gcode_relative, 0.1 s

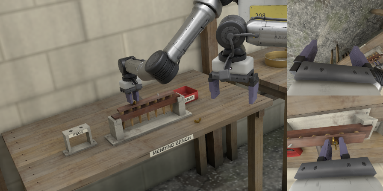R 145 -654 176, 1 0 -100, 93 -38 0, 24. L 528 0 452, 0 0 -100, 0 -100 0, 94. Base. Camera 1373 335 862, -74 -55 -39, -55 82 -13

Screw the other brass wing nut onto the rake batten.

T1 G91 G1 X-0.6 Y0.3 Z5.5 A0.0 B0.0 C2.5 S23.6
